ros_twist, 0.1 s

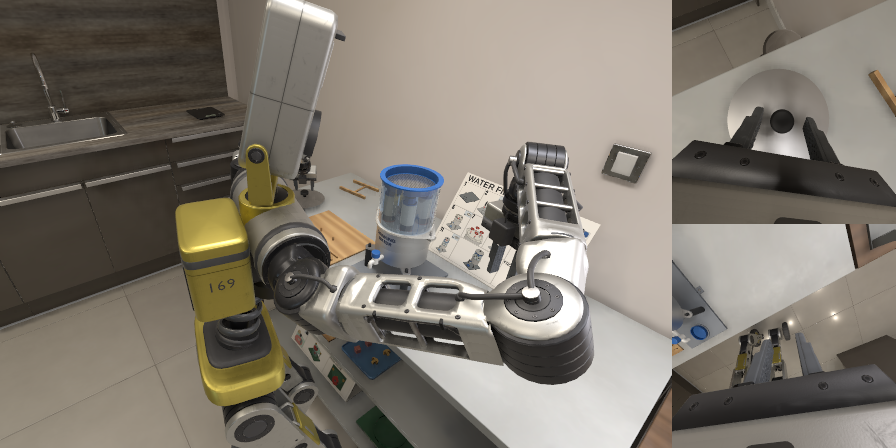R 400 -254 353, 0 0 -100, 0 -100 0, 32. L 365 760 63, 18 40 -90, 92 -40 1, 56. Base. Camera -88 -609 767, 34 78 -53, 92 -39 3

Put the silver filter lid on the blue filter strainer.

right_twist: {linear: {x: 0.000, y: 0.000, z: 0.000}, angular: {x: 0.00, y: 0.00, z: 0.00}}
right_gripper: {position: 0.032}
left_twist: {linear: {x: 0.000, y: 0.000, z: -0.069}, angular: {x: 0.00, y: 0.00, z: 0.00}}
left_gripper: {position: 0.056}
cmd_vel: {linear: {x: 0.000, y: 0.000}, angular: {z: 0.00}}
